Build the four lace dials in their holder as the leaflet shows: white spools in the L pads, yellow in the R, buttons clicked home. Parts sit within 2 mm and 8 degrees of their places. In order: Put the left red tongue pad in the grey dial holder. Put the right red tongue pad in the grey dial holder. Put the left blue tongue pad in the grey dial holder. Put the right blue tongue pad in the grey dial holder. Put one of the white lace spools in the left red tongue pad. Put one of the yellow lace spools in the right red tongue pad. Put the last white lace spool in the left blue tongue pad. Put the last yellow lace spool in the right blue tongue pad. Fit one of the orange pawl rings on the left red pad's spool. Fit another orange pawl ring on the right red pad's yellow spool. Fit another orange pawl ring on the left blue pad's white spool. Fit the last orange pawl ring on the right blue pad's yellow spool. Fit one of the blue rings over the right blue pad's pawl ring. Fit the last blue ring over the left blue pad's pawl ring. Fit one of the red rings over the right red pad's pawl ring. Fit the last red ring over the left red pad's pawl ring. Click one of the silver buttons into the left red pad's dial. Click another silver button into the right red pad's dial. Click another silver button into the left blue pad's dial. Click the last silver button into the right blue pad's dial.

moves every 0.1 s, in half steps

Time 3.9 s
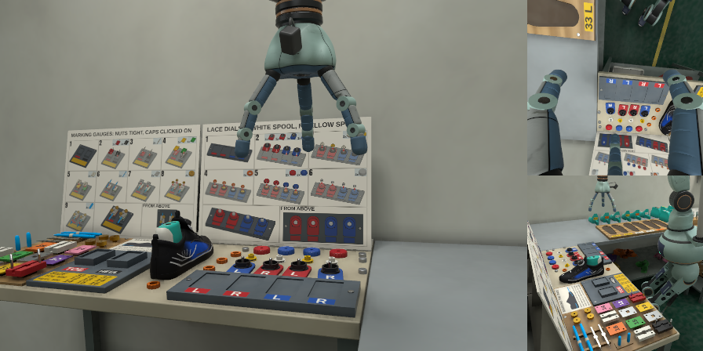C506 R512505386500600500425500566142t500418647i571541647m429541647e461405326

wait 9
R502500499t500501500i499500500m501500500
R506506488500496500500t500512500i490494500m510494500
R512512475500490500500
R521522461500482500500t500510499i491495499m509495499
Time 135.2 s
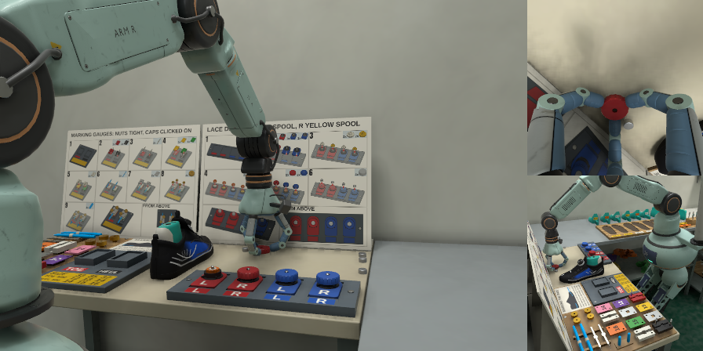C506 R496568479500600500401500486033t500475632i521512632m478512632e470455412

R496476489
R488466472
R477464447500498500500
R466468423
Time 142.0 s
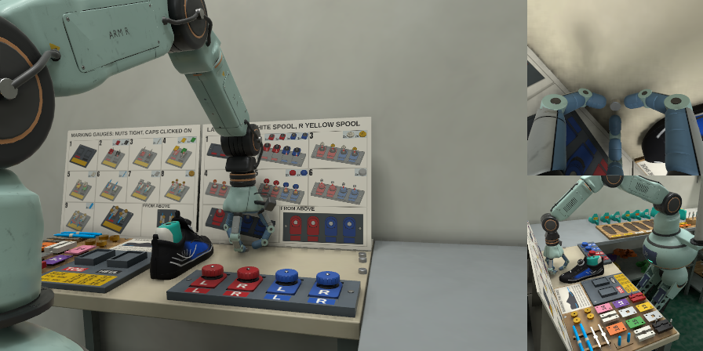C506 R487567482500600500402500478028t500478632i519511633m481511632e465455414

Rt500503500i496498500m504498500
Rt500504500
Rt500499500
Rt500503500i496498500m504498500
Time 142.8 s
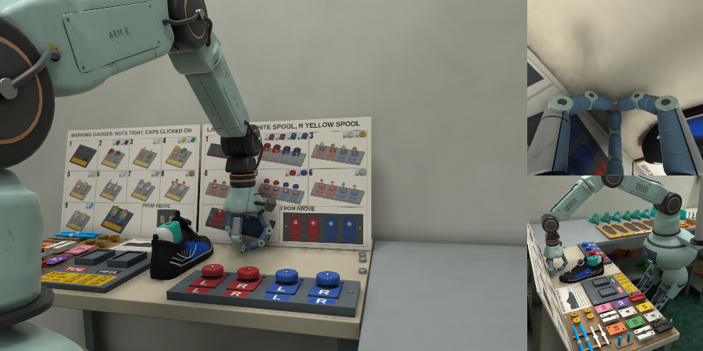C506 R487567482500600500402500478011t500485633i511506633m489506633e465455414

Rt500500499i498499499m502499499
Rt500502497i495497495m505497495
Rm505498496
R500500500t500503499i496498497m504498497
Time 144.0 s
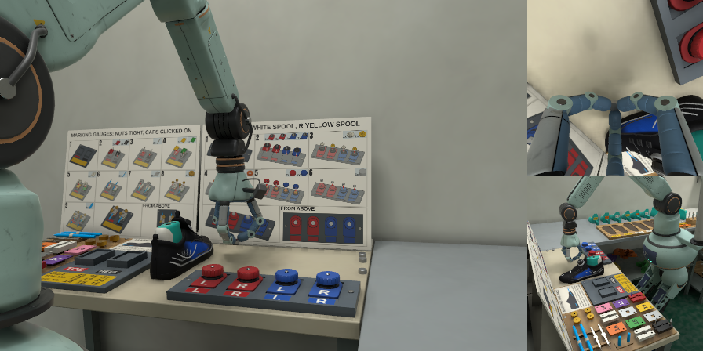C506 R482557459500600501402500478010t500485632i511506632m489506632e462434402

R477486394
R477488394t500506496i491495494m509494493
R479490402
R481494414
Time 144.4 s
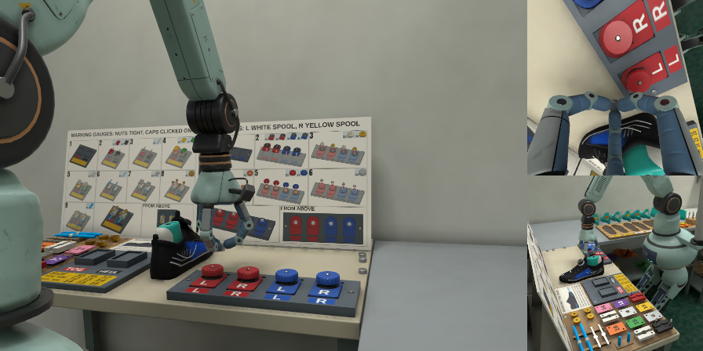C506 R477554436500600501402500478010t500485632i510506632m489506632e459421390

R484500432
R490504451
R495510474
R499516494
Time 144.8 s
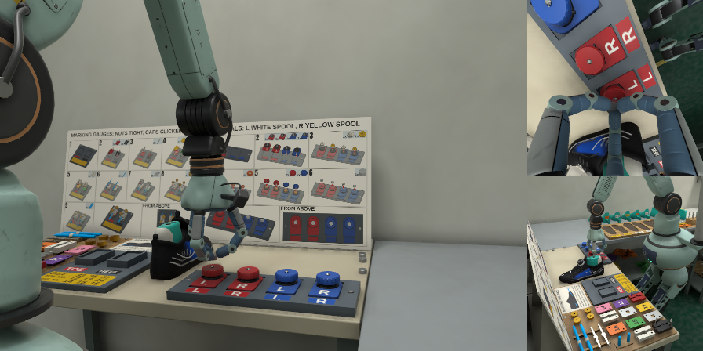C506 R475555428500600500402500478010t500485632i510506632m489506632e458417386

hold
hold
R500500500
hold
hold
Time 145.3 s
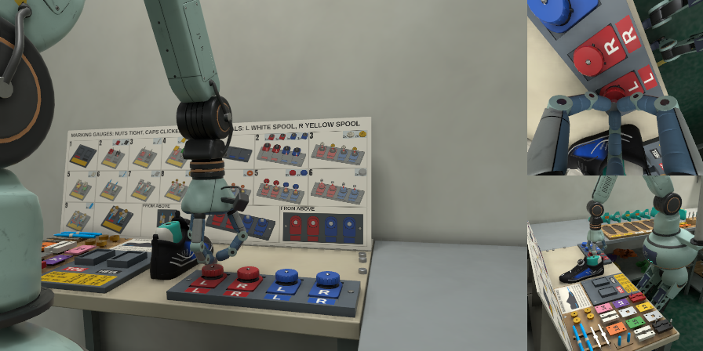C506 R475556428500600500402500478010t500485632i510506632m489506632e459418387

R498502498
R498504498
R500508498
R500510500
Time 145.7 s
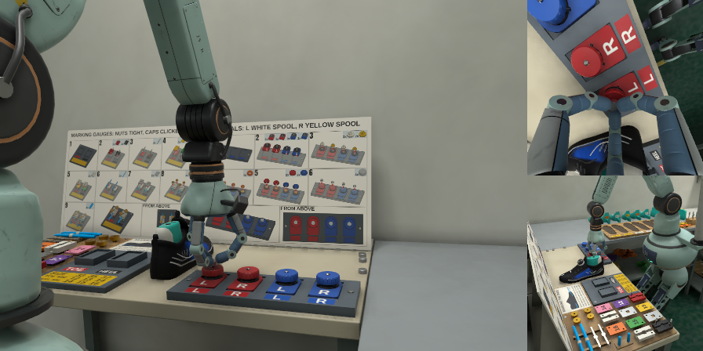C506 R475558427500600500402500478010t500485632i510506632m489506632e459419388

R500510500
R500510500
R500510500
R500506498
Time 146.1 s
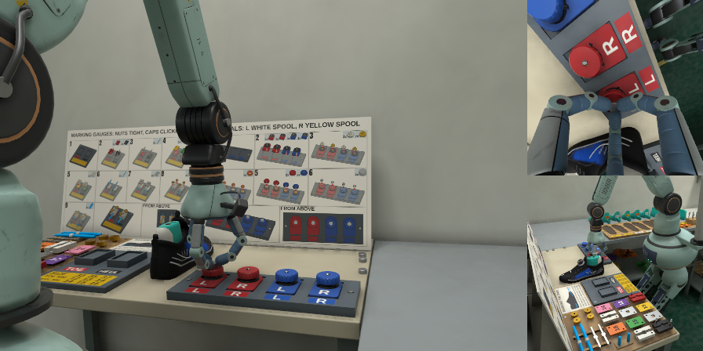C506 R475558428500600500402500478010t500485631i510506632m489506632e459419388

R500500498
R500498498
hold
hold
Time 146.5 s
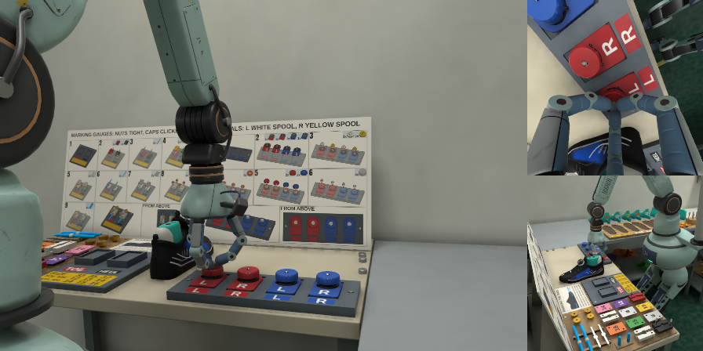C506 R475558427500600500402500478010t500485632i510505632m489506632e459419388

Ri492495494
Rt500503499i496498498m504497497
Rt500499500i500500501m499500500
Rt500497500i502501500m498501500
Ri503502500m497502500
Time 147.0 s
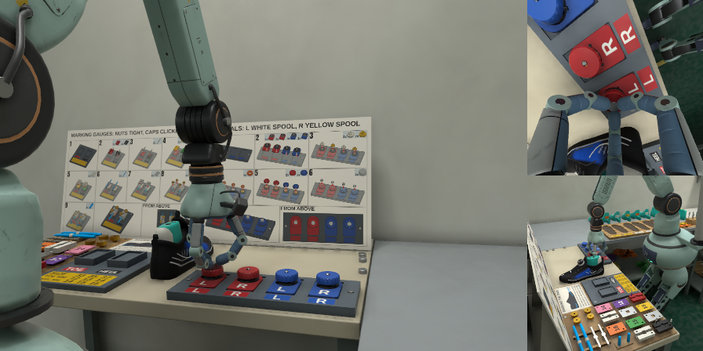C506 R475558427500600500402500478013t500483632i511506633m488506632e459419388

hold
Rt500501500i503502500m498502500
R503496504t500501500
R509488504m499501500
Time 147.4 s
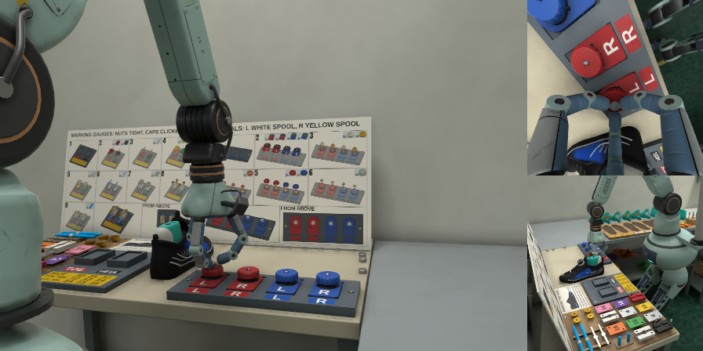C506 R475557428500600500402500478017t500483632i514508632m486508632e459419388

R528486509500502500500
R549490519500506500500t500499501
R571498527500510500500
R588504533500512500500
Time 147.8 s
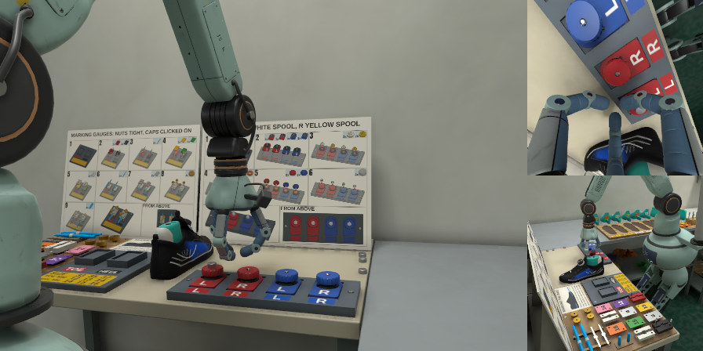C506 R487556432499600500401499483018t500482633i515508633m485508632e463420388

R597506536500512498500
R599506537502514498500
R599506537502514498500
R597508536500514500500
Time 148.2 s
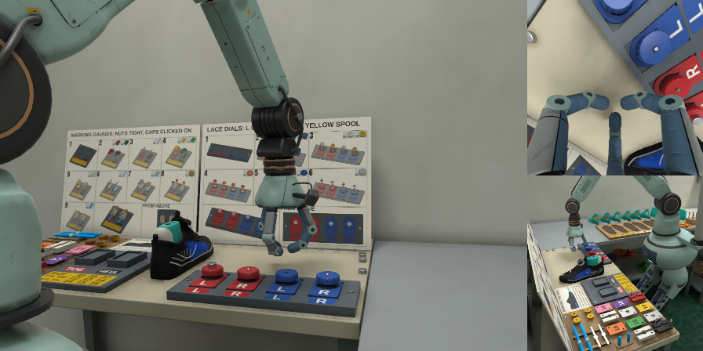C506 R509557440500600500400500493018t500482633i515508633m485508632e474429392

R597510538500514500500
R599510537502514498500
R599508535502514498500
R599508535502512498500
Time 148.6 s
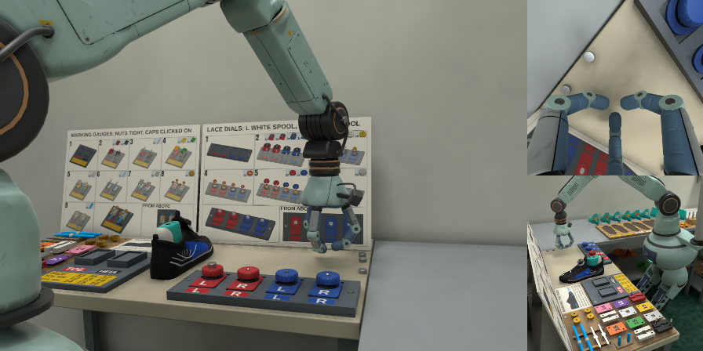C506 R531559449499600500400500504018t500482633i515508633m485508632e485442396

R588510533502512498500
R575508528500512498500
R557508521500508500500
R540508515502504500500
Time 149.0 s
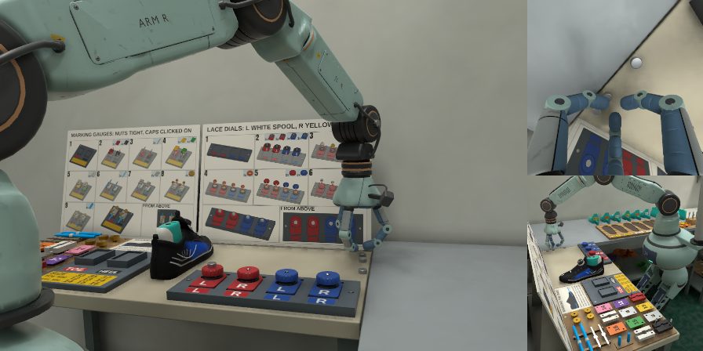C506 R546561454499600499401499511018t500482633i515508633m485508632e494456398

R522506510
R507502505502502498500
R500500500
hold
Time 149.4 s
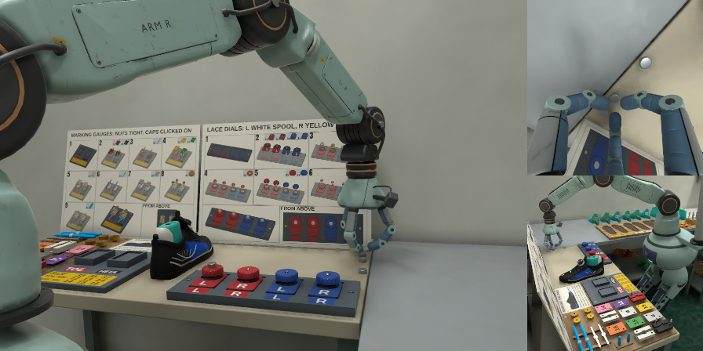C506 R548562455500600500401500512018t500482633i515508633m485508632e495459399

hold
R500506500
R500512502
R500518502
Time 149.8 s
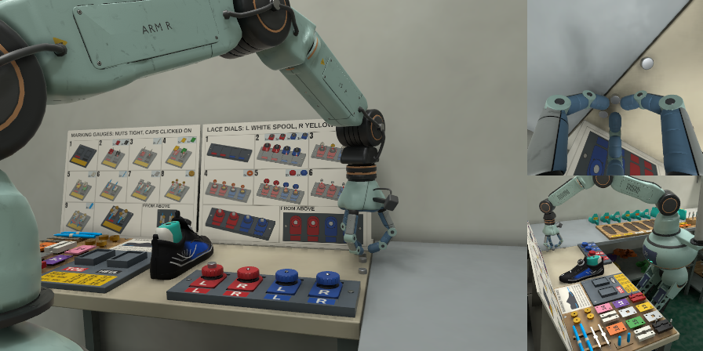C506 R548563455500600500401500512018t500482633i515508633m485508632e495459399

R500522502
R500518500
R500512500
R500508500
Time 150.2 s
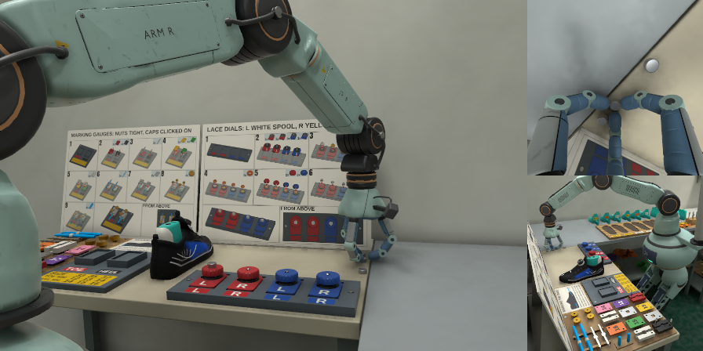C506 R548567455500600500401500512018t500482633i515508633m485508632e496462399

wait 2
Rt500501500i499500500m501500500
Rt500505500i496498500m504498500
hold
Rt500505500i496498500m504497500
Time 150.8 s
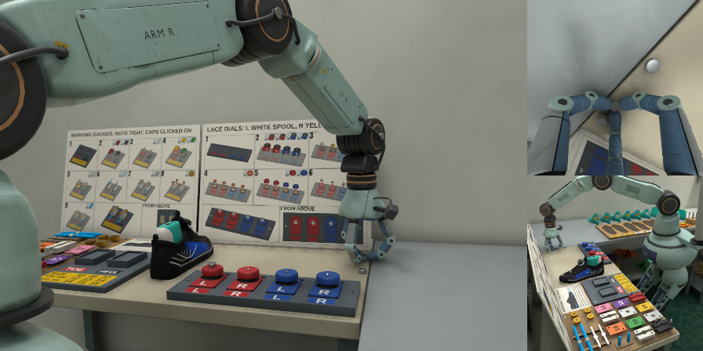C506 R548567455500600500401500512012t500486633i512507633m488507633e496462399

Rt500502500i498499500m504497500
Rt500501498i497498498m503498498
Rt500503497i495497496m504497496
R500496500m504498496
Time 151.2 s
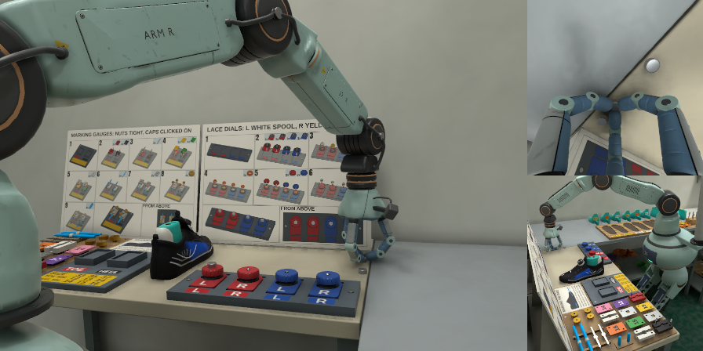C506 R548567455500600500401500512010t500487632i512507633m489506633e496462399

R498486498
R486476493m505498497
R470466483t500504498i494497496m506497496
R447466472i494496496
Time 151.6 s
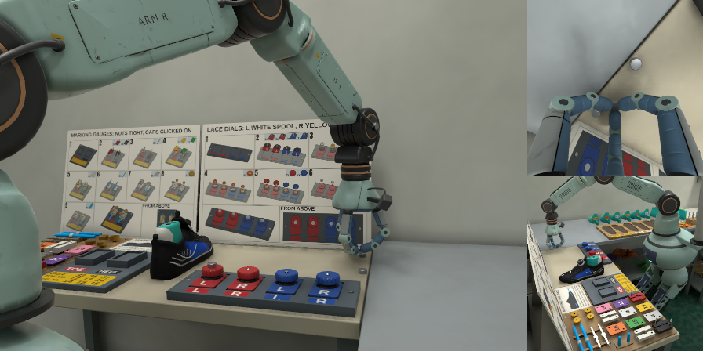C506 R543561453501600501401501512010t500487632i511507633m489506632e493455398

R426470458
R413476450t500504497
R410482449i493496495
R408486449t500505497m507497495
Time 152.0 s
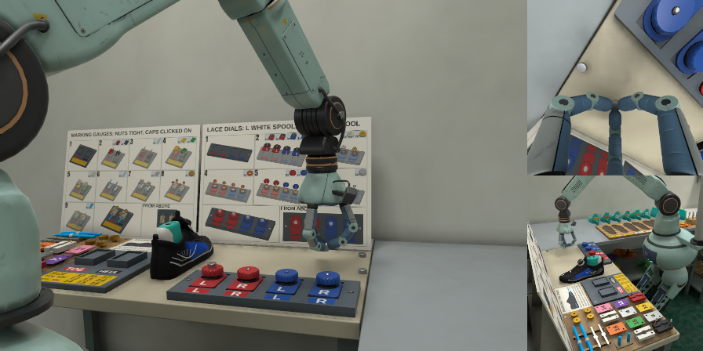C506 R524557442501600501401501512010t500487632i511507633m489506632e483437393

R410488449i492495494m508496495
R408488447t500506496i491495493m508496494
R408490447i491494493m509495494
R413492452
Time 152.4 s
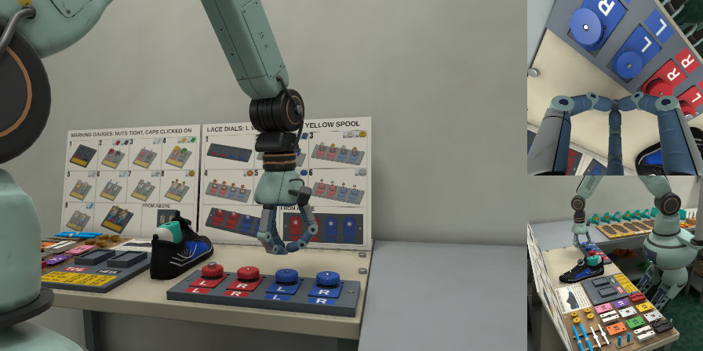C506 R504554430501600501401501512010t500487632i512506633m489506632e473424387

R422494456
R436500464
R452504473
R472508483
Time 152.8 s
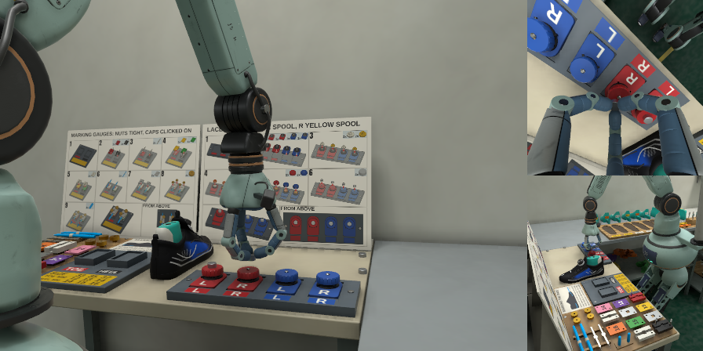C506 R492554423501600500401501512010t500487632i512506633m489506633e466418384

R489514494
R498514500
hold
hold
Rt500507496i490494493m509495493
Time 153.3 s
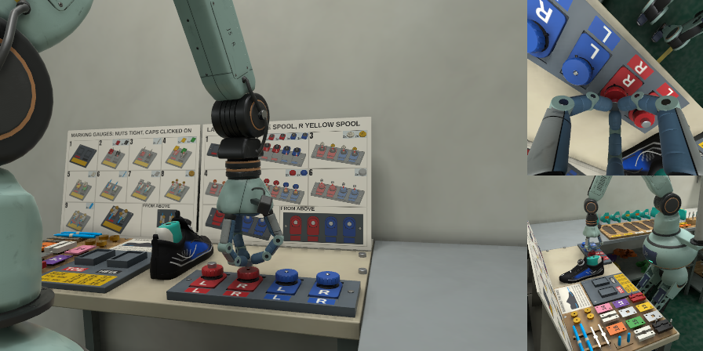C506 R491556423500600500401500512010t500487632i512506633m489506633e466419385

R500502500
R502504500
R502506500
R500508500
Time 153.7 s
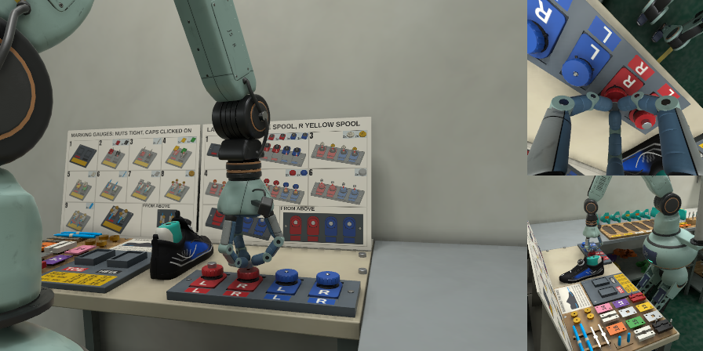C506 R491557423500600500401500512010t500487633i512506633m489506633e467419385

R500510500
R500510500
R500512500
R500510500
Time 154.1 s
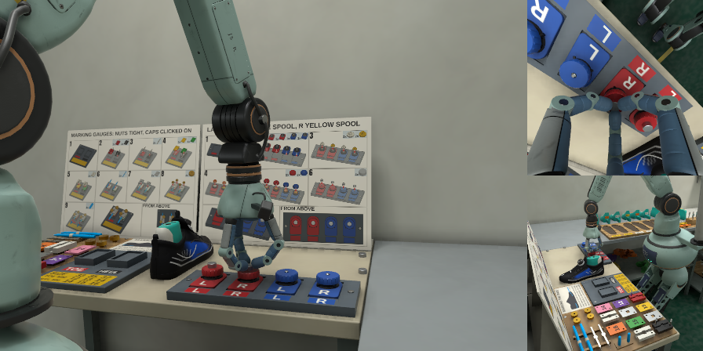C506 R491558423501600500401500512010t500487632i512507632m489506632e467420386

R500502500
R500498500
hold
hold
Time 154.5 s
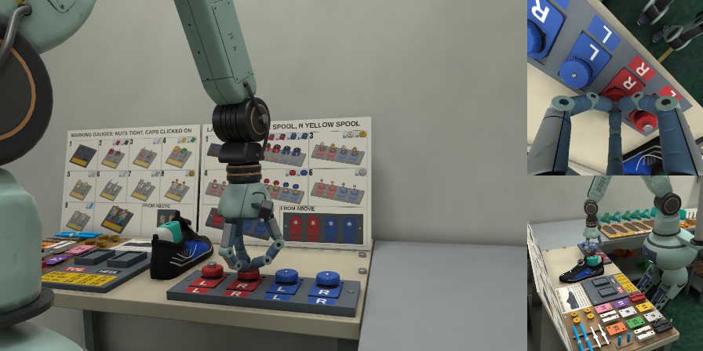C506 R491558423500600500401500512010t500487632i512507633m489506632e467420386

Rt500506496i491494493m509496493
Rt500503498i496497497m504498497
Rt500499500i501500500m499500500
Rt500497500i502501500m498501500
Rt500496500i504502500m496502500
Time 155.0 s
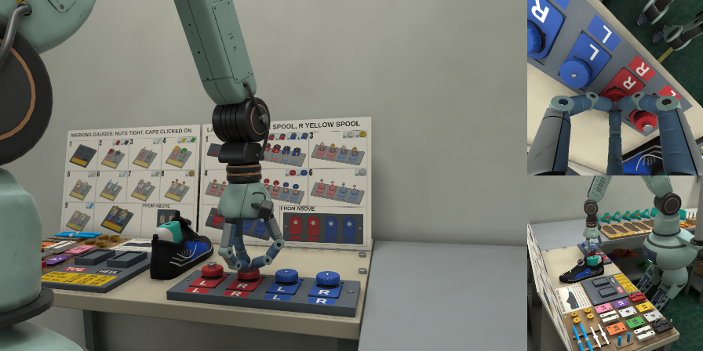C506 R491558423500600500401500512012t500486632i512507633m488507632e467420386

Ri503502500
hold
hold
hold
R503494504
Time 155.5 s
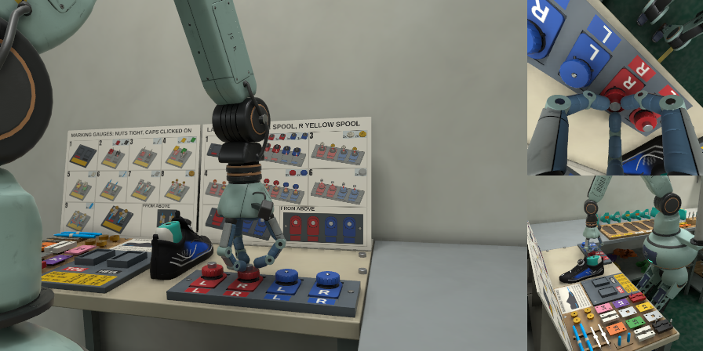C506 R491558423500600500401500512018t500483632i515509633m485508632e467420386

R509488506
R524488516500498500500
R540492527500494500500
R557496540500490500500
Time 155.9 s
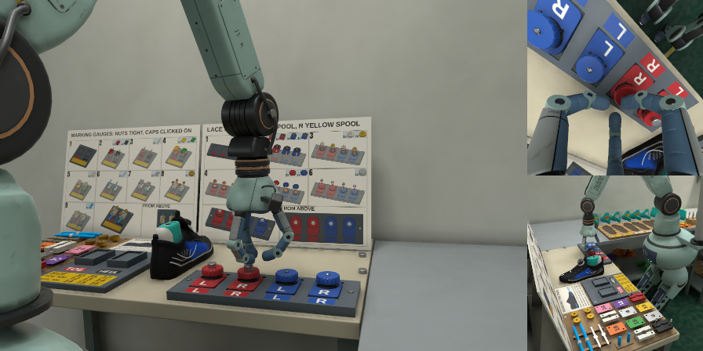C506 R496556426500600500401500510018t500483632i515509633m485508632e468421386

R573498551500488500500
R580502555500486500500
R580506555500486500500
R580506555500486500500
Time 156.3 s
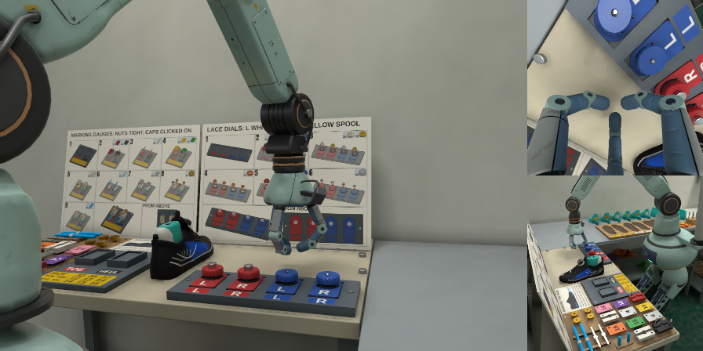C506 R513556438500600500400500500018t500483632i515509633m485508632e477429391

R581506557500486498500
R578506556502486498500
R578508554502486500500
R580508555502486500500
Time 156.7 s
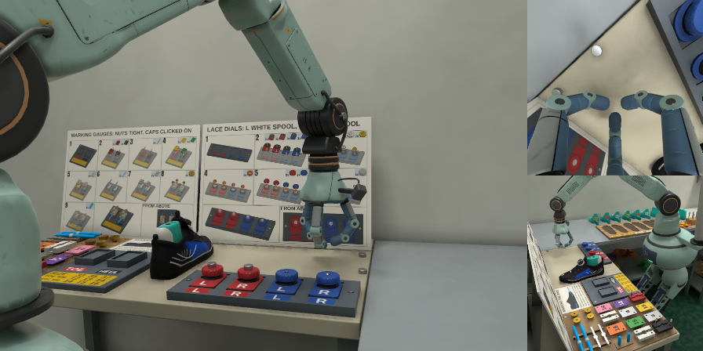C506 R530557450499600499401499489018t500483632i515509633m485508632e486443397

R580510555502488498500
R571510549502488498500
R560512543502490500500
R543514532502492500500
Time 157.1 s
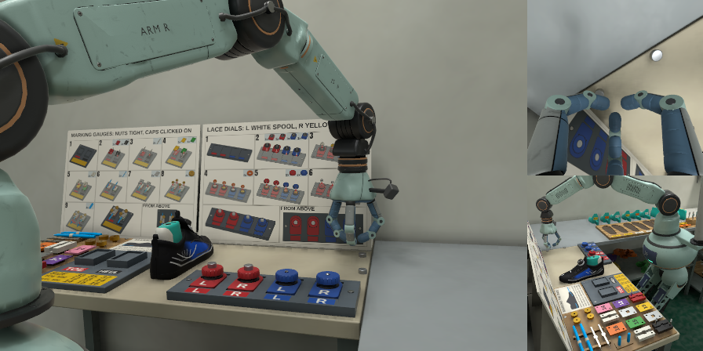C506 R546560461499600500402499480018t500483632i515509633m485508632e494462401

R528514519
R514510509502498498500
hold
R500500502
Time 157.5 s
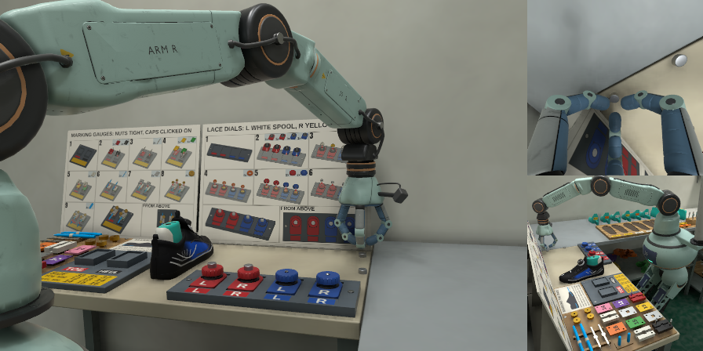C506 R550562464500600500403500478018t500483632i515509633m485508632e496469402

R500498502500500500500
R500500500
hold
R500506500
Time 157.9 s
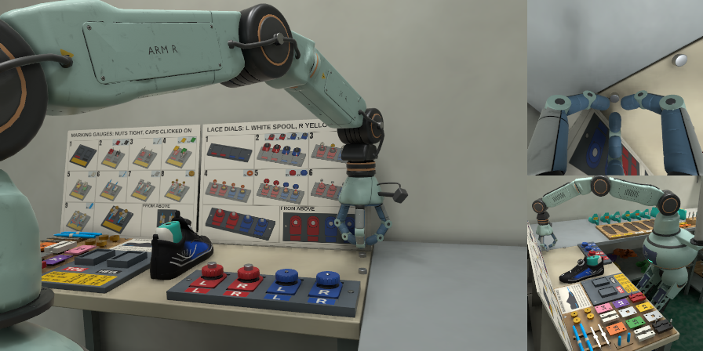C506 R550562464500600500403500478018t500483632i515509633m485508632e496470402

R500512502
R500518502
R500522502
R500520500
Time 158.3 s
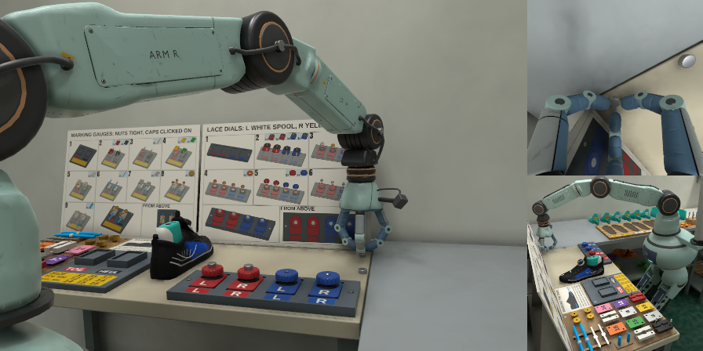C506 R550566464500600500403500478018t500483632i515509633m485508632e496472403

R500514500
hold
R500502500
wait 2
Rt500505500i496498500m504498500
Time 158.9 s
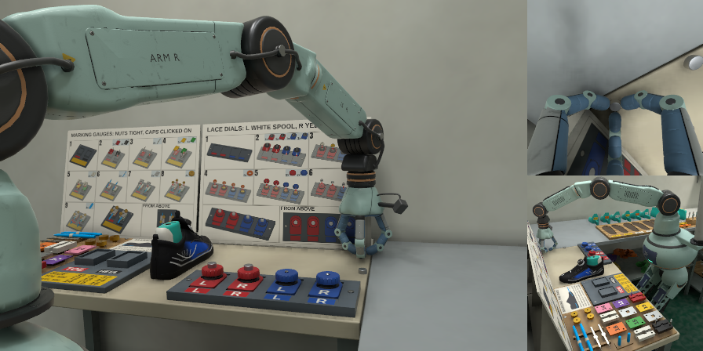C506 R550567464500600500403500478018t500483632i515509633m485508632e497474403

hold
Rt500505500i496497500m504498500
Rt500504500i495497500m504498500
Rt500501499i497498498m502499498
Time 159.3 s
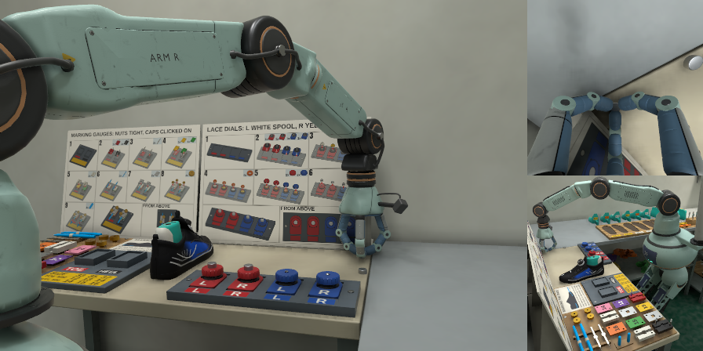C506 R550567464500600500403500478010t500488633i512507634m488507633e497473403

R500502500t500502497i495497495m504497496
R500500500i495497495
R500490500m504498497
R495480495t500504498m505498497
